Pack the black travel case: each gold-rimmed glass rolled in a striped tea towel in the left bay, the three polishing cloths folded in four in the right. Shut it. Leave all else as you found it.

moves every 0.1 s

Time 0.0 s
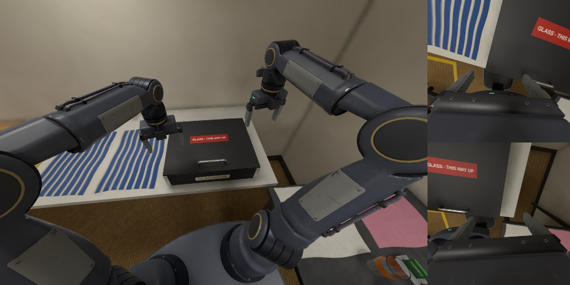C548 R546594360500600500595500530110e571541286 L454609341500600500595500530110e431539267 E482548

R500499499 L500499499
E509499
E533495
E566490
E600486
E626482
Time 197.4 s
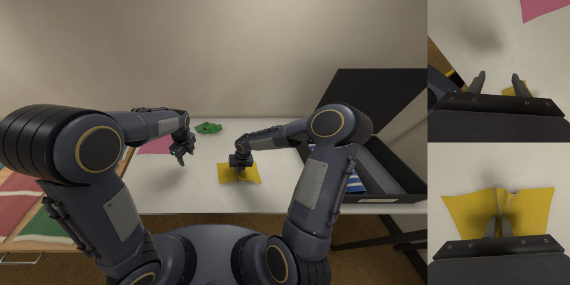C549 R532673349499600500600501502012e569557310 L469639345500600500550500587060e453537282 E500549

R501502499499500499494
hold
hold
hold
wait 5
R500499498
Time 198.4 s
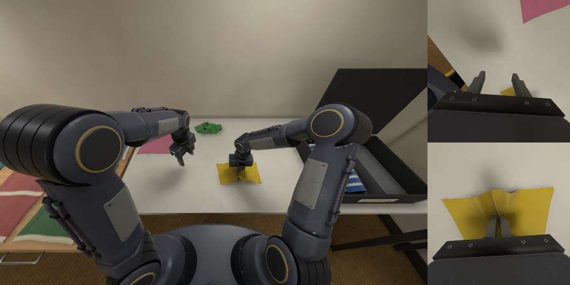C549 R532673349500600500600500502007e568557310 L469639345500600500550500587060e453537282 E500549

R500495498
R500488498
R500480499
R500477499
R500475499
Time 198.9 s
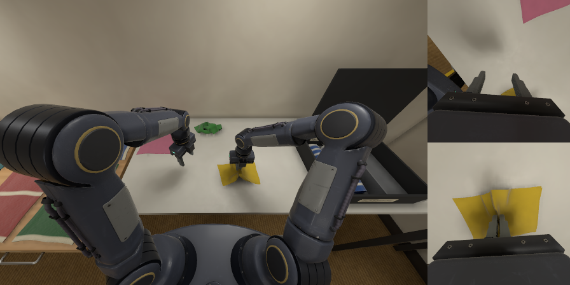C549 R532665348500600500600500502004e569553305 L469639345500600500550500587060e453537281 E500549

R500471499
R500466500
R500464499
R500464499
R500464499
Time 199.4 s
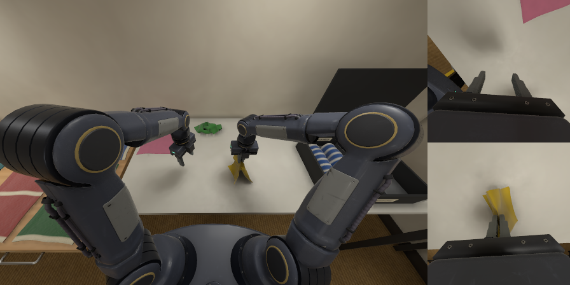C549 R532649348500600500600500502004e572547296 L469639345500600500550500587060e453537282 E500549

R500466499
R499472499
R499481499
R500490499
hold
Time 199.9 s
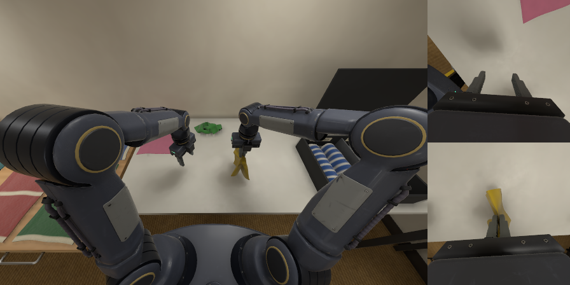C549 R532636348500600500600500502004e572544290 L469639345500600500550500587060e453537282 E500549

hold
hold
hold
hold
hold
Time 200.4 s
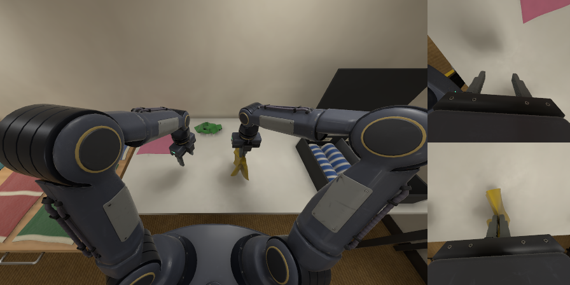C549 R532636348500600499600500502004e572544290 L469639345500600500550500587060e453537282 E500549

hold
hold
hold
hold
hold
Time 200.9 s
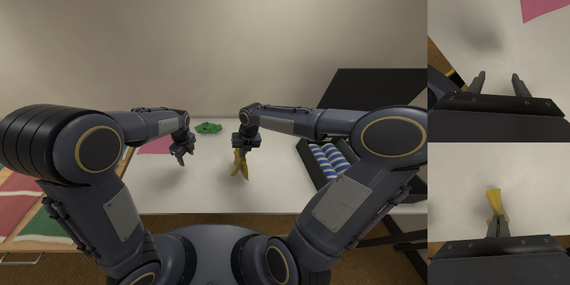C549 R532636348500600499600500502004e572544290 L469639345500600500550500587060e453537282 E500549

hold
hold
hold
hold
hold
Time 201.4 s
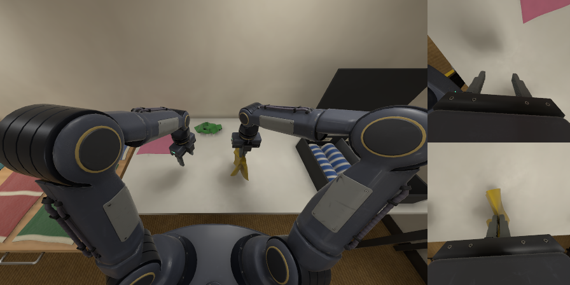C549 R532636348500600499600500502004e572544290 L469639345500600500550500587060e453537282 E500549

hold
hold
hold
B500495500
B500484500
B500472500
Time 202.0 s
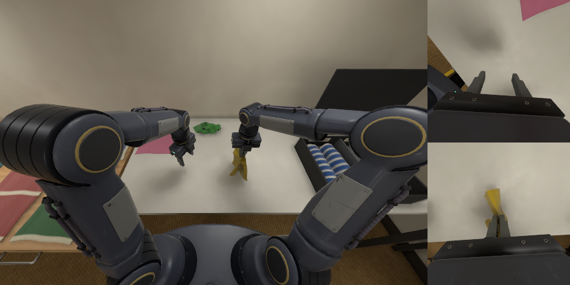C549 R533636348500600499600500502004e572544290 L470639345501600500550500587060e453537282 E500549

B500460500
B500452500
B501443501
B501437501
B500435500
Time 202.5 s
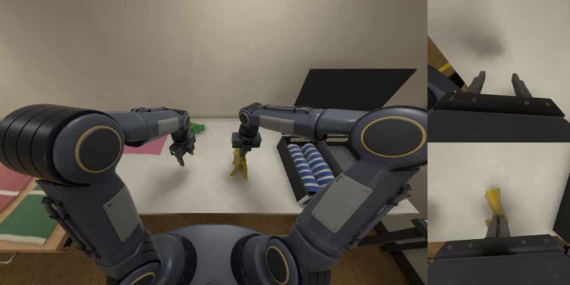C549 R532636348500600499600500502004e573544290 L469639345500600500550500587060e454537282 E500549

B500435500
B500436500
B500439500
B500445500
B501453500
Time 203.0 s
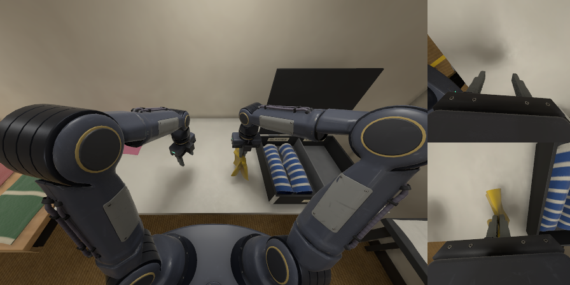C549 R532636348500600499600500502004e572544290 L469639345500600500550500587060e453537282 E500549

B501463500
B500475500
B500488500
hold
hold
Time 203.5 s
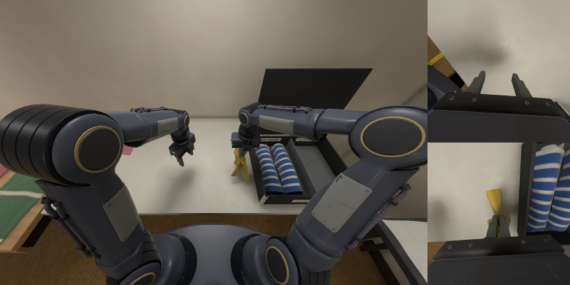C549 R532636348500600499600500502004e572544290 L469639345500600500550500587060e453537282 E500549

R500499500
hold
hold
hold
hold
